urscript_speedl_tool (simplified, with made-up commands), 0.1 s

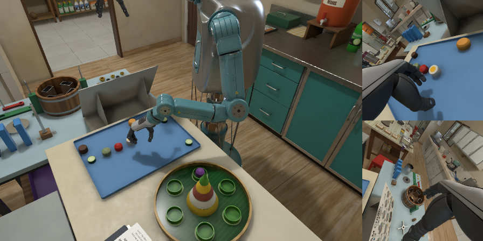R -296 335 1103, 0 100 0, -100 0 -3, 96, tips 15 -12 123, 21 106 124, 4 106 125. L -170 746 743, -1 100 -1, 100 1 4, 45, tips 15 -17 124, 21 -77 125, 4 -77 125. Base. Camera 813, 0 65 76, 100 0 0

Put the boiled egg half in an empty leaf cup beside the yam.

right: speedl(in_tool([0.000, 0.000, 0.000, 0.00, 0.00, 0.00]), a=5)
right: rq_move(0)
right: set_thumb([0.000, 0.000, 0.000])
right: set_index([0.000, 0.000, 0.000])
right: set_middle([0.000, 0.000, 0.000])
left: speedl(in_tool([0.097, -0.166, 0.010, -0.01, 0.04, 0.32]), a=5)
left: rq_move(136)
left: set_thumb([0.000, 0.000, 0.000])
left: set_index([0.000, 0.000, 0.000])
left: set_middle([0.000, 0.000, 0.000])
set_base([0.000, 0.000, 0.00])
